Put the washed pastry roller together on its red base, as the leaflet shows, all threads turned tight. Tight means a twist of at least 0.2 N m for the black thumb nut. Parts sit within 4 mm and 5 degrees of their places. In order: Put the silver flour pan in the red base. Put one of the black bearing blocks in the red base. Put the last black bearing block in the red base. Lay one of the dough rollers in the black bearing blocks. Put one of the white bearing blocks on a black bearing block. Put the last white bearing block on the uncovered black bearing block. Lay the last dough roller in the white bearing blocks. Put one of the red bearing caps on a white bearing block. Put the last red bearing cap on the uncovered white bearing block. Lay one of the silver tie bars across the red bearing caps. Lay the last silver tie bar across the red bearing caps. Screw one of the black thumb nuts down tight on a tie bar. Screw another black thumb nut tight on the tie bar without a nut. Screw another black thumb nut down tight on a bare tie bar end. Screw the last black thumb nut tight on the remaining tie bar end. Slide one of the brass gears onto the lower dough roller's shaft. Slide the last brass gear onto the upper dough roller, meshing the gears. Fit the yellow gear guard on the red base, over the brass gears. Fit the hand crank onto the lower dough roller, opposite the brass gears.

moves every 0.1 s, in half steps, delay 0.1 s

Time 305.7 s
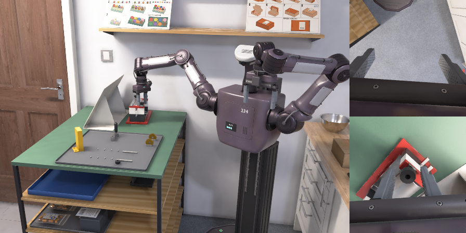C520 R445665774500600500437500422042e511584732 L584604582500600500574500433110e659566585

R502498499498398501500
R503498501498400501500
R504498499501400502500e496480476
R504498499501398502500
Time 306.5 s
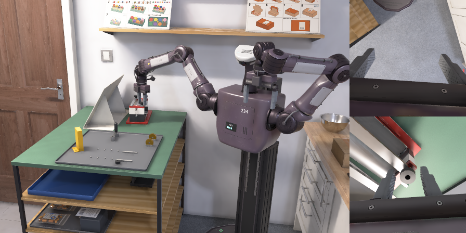C520 R445665774501600500578500437042e509576722 L584604582500600500574500433110e659566585

R504498499498400501500
R502498499501400502500
R503498501501400502500
R503498501500400500500
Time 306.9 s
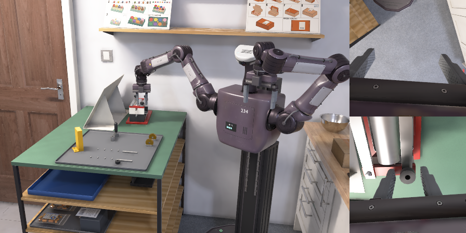C520 R445665774500600500599500511042e507575718 L584604582500600500574500433110e659566585

R503498501500398500500
R503498501498398501500
R504498499498400501500e478506486
R504498499500400500500
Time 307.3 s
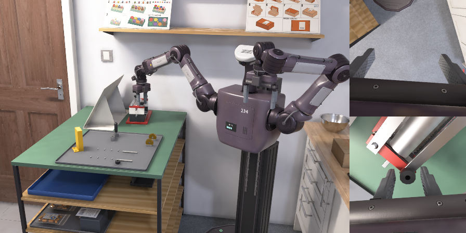C520 R445665774501600500562500578042e504575715 L584604582500600500574500433110e659566585

R502498499500400500500
R503498501498400501500
R503498501498400501500
R503498501498398501500
